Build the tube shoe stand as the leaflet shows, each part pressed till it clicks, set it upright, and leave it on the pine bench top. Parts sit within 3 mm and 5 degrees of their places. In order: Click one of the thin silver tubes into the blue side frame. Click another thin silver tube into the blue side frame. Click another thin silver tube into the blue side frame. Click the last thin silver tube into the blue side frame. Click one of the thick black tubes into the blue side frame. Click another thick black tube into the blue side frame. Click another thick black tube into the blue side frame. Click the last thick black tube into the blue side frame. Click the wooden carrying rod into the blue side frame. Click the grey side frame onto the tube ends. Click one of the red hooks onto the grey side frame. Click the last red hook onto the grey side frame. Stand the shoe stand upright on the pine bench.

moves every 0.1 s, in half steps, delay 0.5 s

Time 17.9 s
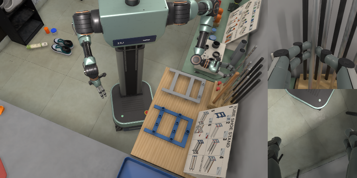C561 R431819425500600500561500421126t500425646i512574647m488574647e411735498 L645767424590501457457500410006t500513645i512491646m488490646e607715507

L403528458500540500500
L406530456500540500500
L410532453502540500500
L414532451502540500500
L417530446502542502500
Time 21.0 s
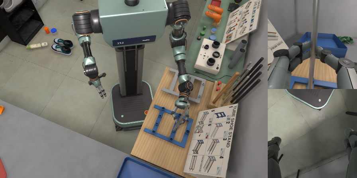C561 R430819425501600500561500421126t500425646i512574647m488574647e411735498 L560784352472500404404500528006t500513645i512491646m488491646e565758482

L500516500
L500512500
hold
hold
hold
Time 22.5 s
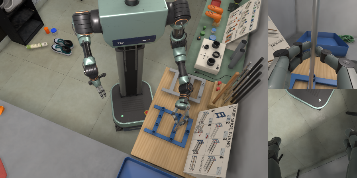C561 R430819425501600500561500421126t500425646i512574647m488574647e411735498 L561788352472500404404499528006t500513645i512491646m488491646e566758480

L500518500
L500524502
L503524504
L502520502
L502510502
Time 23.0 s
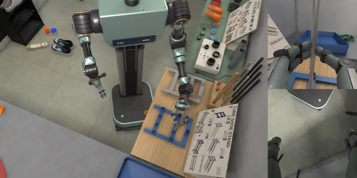C561 R430819425501600500561500421126t500425646i512574647m488574647e411735498 L561791352472500404404499528006t500513645i512491646m488491646e565758479

L502500502
L502500502
L502500500
hold
hold
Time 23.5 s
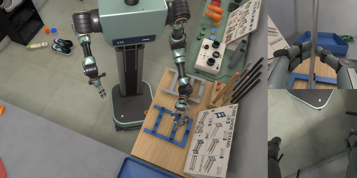C561 R430819426501600500561500421126t500425646i512574647m488574647e411735498 L560791352472498404404500528006t500513645i512490646m488490646e565759478

Lt500484493i500512495m500512495
L500498500t500497499i500502499m500502499
Lt500501500i500499500m500499500
L501500504t500502500i500498500m500498500
L505500517t500503500i500497500m500497500
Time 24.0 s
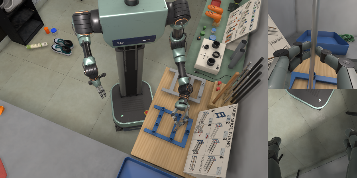C561 R430819425501600500561500421126t500425646i512574647m488574647e411735498 L561791352472500404404499528006t500514645i512490646m488490647e565758479

L512502537t500506500i500492500m500492500
L521510547500492500500t500506500i500491500m500491500
L532522552500484500500t500504500i500493500m500493500
L545532554500474500500
L555536556500466500500
L560536560500462500500
L562528561500462500500
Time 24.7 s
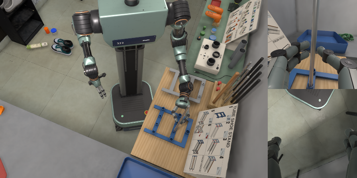C561 R430819425501600500561500421126t500425646i512574647m488574647e411735498 L562791357472500404404500528017t500519646i512485647m488485647e567757483

L566518563500462500500
L573508564500462498500
L574500563498460498500
L579492565498460500500
L580486563500460500500
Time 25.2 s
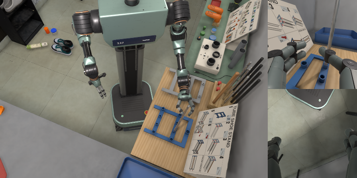C561 R430819425501600500561500421126t500425646i512574647m488574647e411735498 L577800372500501400400499500025t500522646i512480647m488479647e566753493

L582482560500462500500
L584480560498460500500
L586480560498460498500
L584480558500460498500
L580480557500460500500
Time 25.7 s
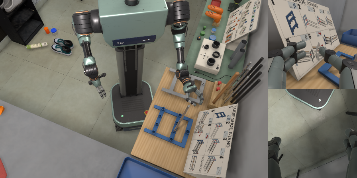C561 R430819425501600500561500421126t500425646i512574647m488574647e411735498 L600801392538501407407500462025t500522646i512479647m488479647e568747504

L580478557498460500500
L577480555498462498500
L574482547500466498500
L571484538500470500500
L558488509498482500500
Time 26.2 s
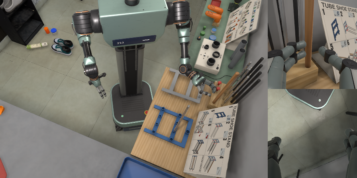C561 R431819425501600500561500421126t500425646i512574647m488574647e411735498 L622796407565501424424501435025t500522646i512479647m488479647e574741508

L546492485
L537496476
L531498479
L518498487
hold
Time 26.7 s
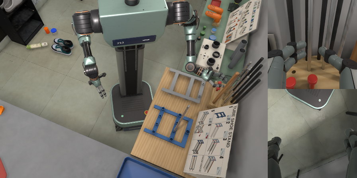C561 R431819425501600500561500421126t500425646i512574647m488574647e411735498 L642792421584501446446501416025t500522646i512479647m488479647e584736508

hold
hold
hold
hold
L498498498
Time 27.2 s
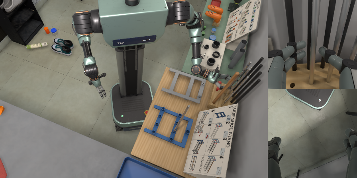C561 R431819425500600500561500421126t500425646i512574647m488574647e411735498 L651792416585500447447500415025t500522646i512479647m488479647e590737503

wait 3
L497500496t500495500i500505500m500506500
hold
Lt500495500i500505500m500506500
L500498498t500495500i500506500m500506500
Lt500495500i500505500m500506500
Lt500495500i500506500m500506500
Lt500499500i500506500m500501500
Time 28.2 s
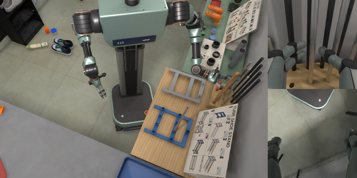C561 R431819425500600500561500421126t500425646i512574647m488574647e411735498 L650792416585500448448500415021t500520646i512481647m488481647e590737503

Lt500498499i500502499m500503499
Lt500488495i500508496m500510496
L498494500t500478489i500514493m500517492
L500474500t500473485i500519490m500521489
L500450500
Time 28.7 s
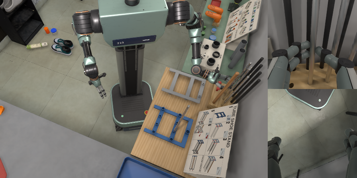C561 R431819425500600500561500421126t500425646i512574647m488574647e411735498 L650792416585500448448500415009t500514646i512488647m488488648e590737503

L500430498i500520490
L493420497m500521490
L466436489500508498500
L438458481500518498500
L414478479500528498500
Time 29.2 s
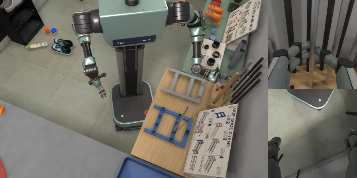C561 R431819425500600500561500421126t500425646i512574647m488574647e411735498 L650788416585500448448500415006t500512645i512489646m488489647e591735504

L402492479500534500500
L397502486500538500500
L394510492500540500500
L396516496500538500500
L396518496500538500500
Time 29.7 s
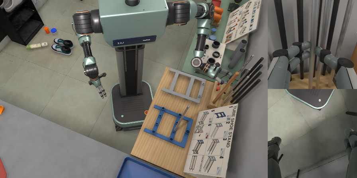C561 R431819425500600500561500421126t500425646i512574647m488574647e411735498 L641773413580500440440500420005t500512645i512490646m488490647e603721507

L395518490500538500500
L395520486500540500500
L399520477500540500500
L402518468500540500500
L409516461500540500500
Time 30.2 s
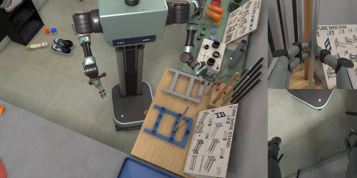C561 R431819425500600500561500421126t500425646i512574647m488574647e411735498 L613775410556500417417500444005t500512645i512490646m488490647e588723518

L414514456502540500500
L416512452502540502500
L415510450502540502500
L419508448502540500500
L421508445502540500500
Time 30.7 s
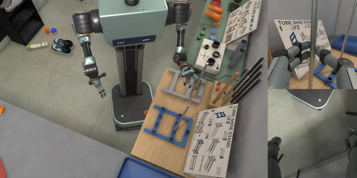C561 R430819425501600500561500421126t500425646i512574647m488574647e411735498 L585779404524499403403500476005t500512645i512490646m488490647e572728522

L420506443502538500500
L422506443502536500500
L422506439502534502500
L421504433502534502500
L433504431502526500500
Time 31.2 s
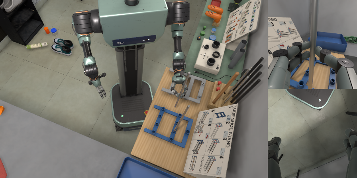C561 R430819425501600500561500421126t500425646i512574647m488574647e411735498 L562781391489500401401501511005t500512645i512490646m488490647e565737516

L448506435502514500500
L463508445502506500500
L475508457500504500500
L488506474
L496504488
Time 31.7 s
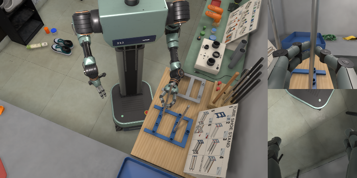C561 R430819425501600500561500421126t500425646i512574647m488574647e411735498 L540782375460500408408500540005t500512645i512490646m488490647e556749503

L500500498
hold
hold
hold
hold
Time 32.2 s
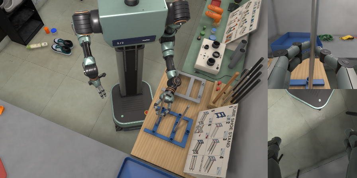C561 R430819425501600500561500421126t500425646i512574647m488574647e411735498 L532784364456500410410500544005t500512645i512490646m488490647e548756490

L502500502
hold
L502500500
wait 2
L502498500502500500500
L504500499
L502506500502500500500
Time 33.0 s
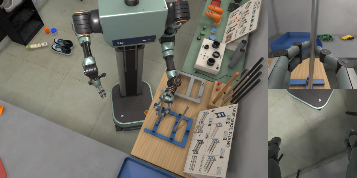C561 R430819425501600500561500421126t500425646i512574647m488574647e411735498 L532784364456500410410500544005t500512645i512490646m488490647e548756490

L502512500
L500514500
L500514500
L500508500
hold
hold
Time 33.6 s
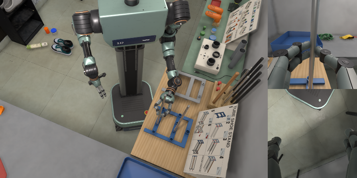C561 R430819425501600500561500421126t500425646i512574647m488574647e411735498 L533785364455501410410500545005t500512645i512490646m488490647e548756489

L500508500
L500514500
L500516500
L500518500
L500518500
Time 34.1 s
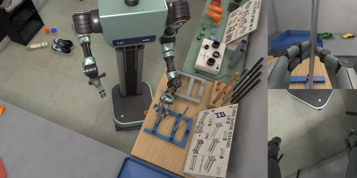C561 R430819425501600500561500421126t500425646i512574647m488574647e411735498 L533787363456501410410500544005t500512645i512490646m488490647e548756488

L502524502
hold
hold
L502510502
L502500502
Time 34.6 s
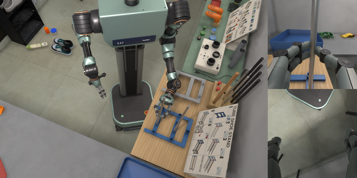C561 R430819425501600500561500421126t500425646i512574647m488574647e411735498 L533790363455501410410500545005t500512645i512490646m488490647e548757487

L500498500
hold
hold
hold
Lt500481491i500515494m500516493
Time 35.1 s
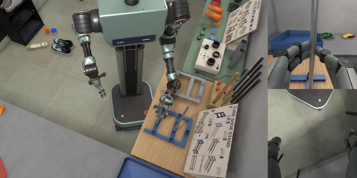C561 R430819426501600500561500421126t500425646i512574647m488574647e411735498 L533790364455500410410500545005t500512645i512489646m488490647e549757487

Lt500493497i500505498m500506498
Lt500501500i500499500m500499500
L503498504t500502500i500498500m500498500
L509498517t500503500i500497500m500497500
L517500532t500504500i500496500m500496500
L532502538500498500500t500507500i500493500m500492500
L547502539500496500500t500505500m500493499
L567502538498492500500
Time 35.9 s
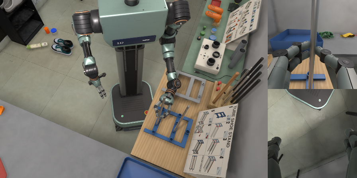C561 R430819425501600500561500421126t500425646i512574647m488574647e411735498 L533790364456501410410500544008t500513645i512488647m488488647e548757487

L583504538498486500500t500501500
L591506539500482500500t500501500i500499500
L593506540500480500500
L593506540498480500500
L591504541498478500500
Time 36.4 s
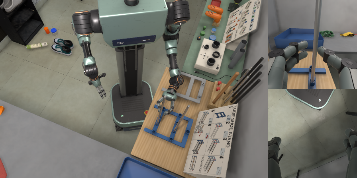C561 R430819425501600500561500421126t500425646i512574647m488574647e411735498 L540791371457502410410500543022t500520645i512482647m488481647e555754494

L593504542500474500500m500501500
L593502542500472500500
L593502540498470500500
L593500540498466500500
L593498540498466500500
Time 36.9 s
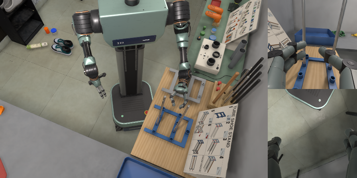C561 R431819425501600500561500421126t500425646i512574647m488574647e411735498 L564792382470501405405500530025t500522645i512480647m488479646e573746502

L593498538498464500500
L593498538500462500500
L591498539500462500500
L591496539498464500500
L593498538498462500500
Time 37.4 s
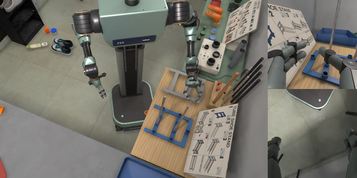C561 R431819425501600500561500421126t500425646i512574647m488574647e411735498 L590793393495501400400500505025t500522645i512480647m488480646e585736508

L593498538500462498500
L589498537500464498500
L579498526500468500500
L569500514500474500500
L551498490
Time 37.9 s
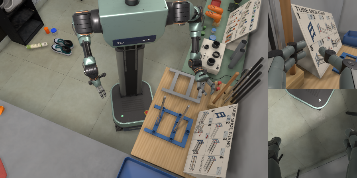C561 R431819425501600500561500421126t500425646i512574647m488574647e411735498 L616792404526501404404500473025t500522645i512480647m488480646e591730510

L534498471498494500500
L523500464
L519500469
L511498480
hold
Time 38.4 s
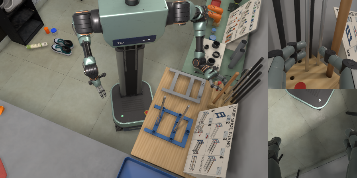C561 R431819425501600500561500421126t500425646i512574647m488574647e411735498 L641792412554501416416500446025t500522645i512480647m488480646e597728506

hold
hold
hold
hold
L496498499
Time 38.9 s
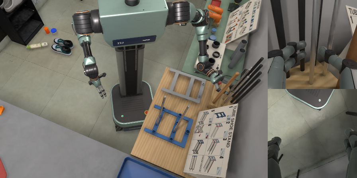C561 R431819425500600500561500421126t500425646i512574647m488574647e411735498 L647792405555500417417500445025t500522645i512480647m488480646e598731502

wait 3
Lt500495500i500506500m500504500
L497500496
Lm500504500
Lt500495500i500506500m500504500
Lt500495500i500506500m500504500
Li500506500m500504500
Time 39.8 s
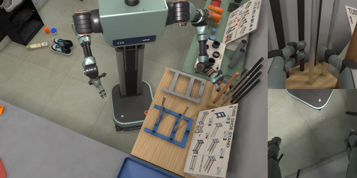C561 R431819425500600500561500421126t500425646i512574647m488574647e411735498 L646792405555500417417500445025t500522645i512480647m488480646e598731503

Lt500500501i500501499m500504500
Lt500501500i500501499m500504500
Lm500505500
L500494500t500493497i500505498m500503499
L500472500t500482492i500513495m500509495
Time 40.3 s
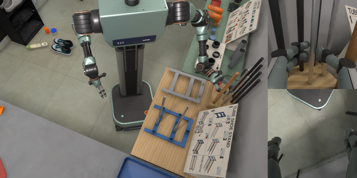C561 R431819425500600500561500421126t500425646i512574647m488574647e411735498 L646792405555500417417500445011t500515645i512487647m488485646e598731502

L500448498t500474487i500519492m500516492
L500428498t500474486i500521490m500519491
L494420501
L466436513500496498500m500519491
L437462526500492498500
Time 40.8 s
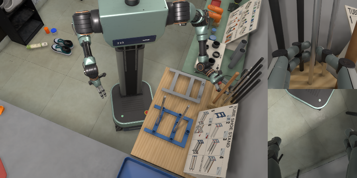C561 R431819425500600500561500421126t500425646i512574647m488574647e411735498 L646792405555500417417500445009t500515646i512489647m488489647e598731503

L411480524500496498500t500476487
L395494512500506500500
L391504499498520500500
L395510488498530498500
L396516480500536500500
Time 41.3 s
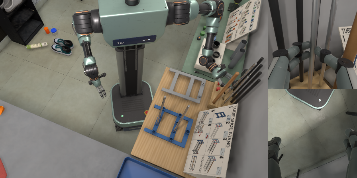C561 R431819425500600500561500421126t500425646i512574647m488574647e411735498 L644775406556501417417500444006t500512645i512490646m488489646e613711502

L397520473500538500500
L400520465500538500500
L403520460502536500500
L404520454502534500500
L407520447502528500500
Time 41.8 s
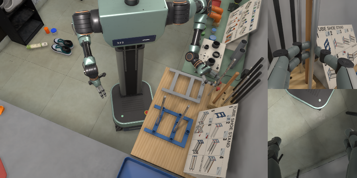C561 R430819425501600500561500421126t500425646i512574647m488574647e411735498 L617774409548500412412500452006t500512645i512490646m488489646e597718515

L411516437502524500500
L418514426502520502500
L429512418502518502500
L440508410502516500500
L459508415502514500500
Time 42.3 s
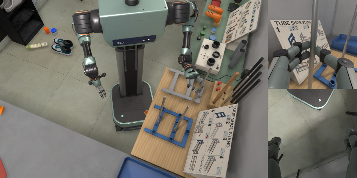C561 R431819425500600500561500421126t500425646i512574647m488574647e411735498 L589779399519500402402500481006t500512645i512490646m488489646e580729518

L476508425502510500500
L490510437
L497510454
L500506476500502502500
hold
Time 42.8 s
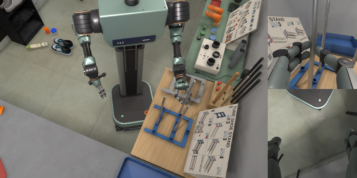C561 R430819425501600500561500421126t500425646i512574647m488574647e411735498 L568782379503500400400500497006t500512645i512490646m488489646e561745508

hold
Li500522489
hold
hold
L500500500
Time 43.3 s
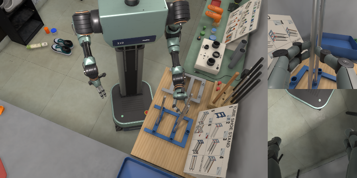C561 R430819425501600500561500421126t500425646i512574647m488574647e411735498 L565784365498500400400500502006t500512645i512490646m488489646e557753496

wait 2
L505500503
L507500505500500502500
hold
L502500500
L502506500
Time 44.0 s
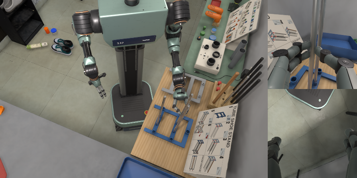C561 R430819425501600500561500421126t500425646i512574647m488574647e411735498 L565784365498500400400500502006t500512645i512490646m488489646e557753496

L500512500t500477488m500519490
L500516500
L500516500
L500510500
hold
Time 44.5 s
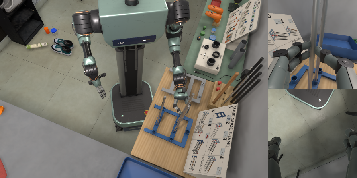C561 R430819425501600500561500421126t500425646i512574647m488574647e411735498 L566784366498500400400499502006t500512645i512490646m488489646e559753496

hold
L500506500
L500514500
L500518500
L500518500
